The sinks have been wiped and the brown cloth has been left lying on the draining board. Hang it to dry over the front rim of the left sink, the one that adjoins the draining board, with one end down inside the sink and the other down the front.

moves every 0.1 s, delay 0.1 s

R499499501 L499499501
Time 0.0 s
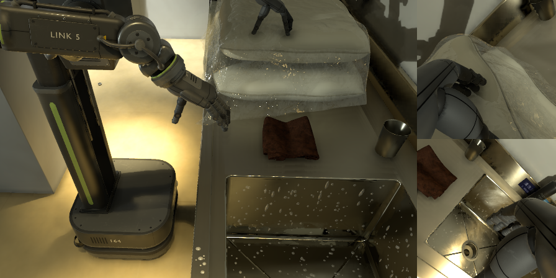C542 R496605377500600500600500497081t513490603i518589604m503590605r489590602l476588586e399550367 L546602478500600500400500503081t513510603i518411604m503410605r489410602l476412586e490548548

R504504506500500498500t500505501i500495501m500495500r500495500l500497502
R513512515499500494500
R522522525499500490500t500504501i500495501m500495500r500495500l500497502
R529528532499500488500t500505500i500496500m500495500r500495500l500496502
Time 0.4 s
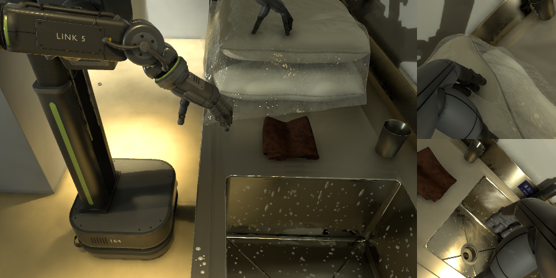C542 R499608379503600500600497497078t513494604i518584605m503585605r490585602l476585587e401550366 L546602478500600500400500503081t513510603i518411604m503410605r489410602l476412586e490548548

R533532538500499487500t500506501m500499500e538537477
R536534541500499488500t500517501i500492501m500497500
R538535541501500489500t500504500i500498500
R539535540501501491500t500511501i500494501m500495500
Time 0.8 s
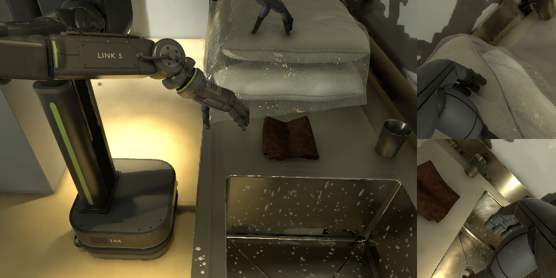C542 R511619391516599499599484498064t513504605i518578606m503582605r490581602l476582589e413560360 L546602478500600500400500503081t513510603i518411604m503410605r489410602l476412586e490548548

R539535540500501493500t500492499i500503499m500499500
R539535540500501495500
R539535541500501496500
R539536542i500502500
